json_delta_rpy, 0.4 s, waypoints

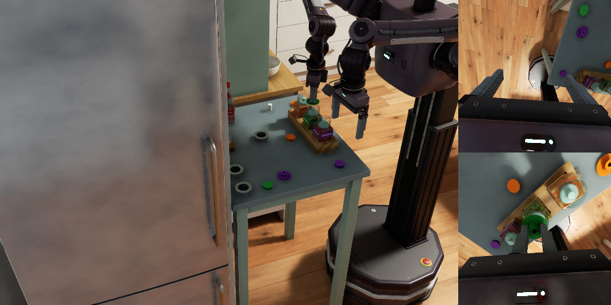R 341 -177 1036, 0 1 -100, -67 -74 -1, 21. L 487 216 1195, 0 0 -100, 0 -100 0, 110. Base. Camera 1314 1222 2058, -32 -73 -60, -91 42 -3

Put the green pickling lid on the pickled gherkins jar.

{"right": {"position": {"x": -4.5, "y": -3.0, "z": -9.2}, "rotation": {"roll": -0.2, "pitch": 0.6, "yaw": 0.3}, "grip": 0.00}, "left": {"position": {"x": 1.5, "y": 0.8, "z": -0.9}, "rotation": {"roll": 0.0, "pitch": 0.1, "yaw": 0.0}}, "base": {"forward": 0.0, "left": -0.2, "turn_left": 0.0}}
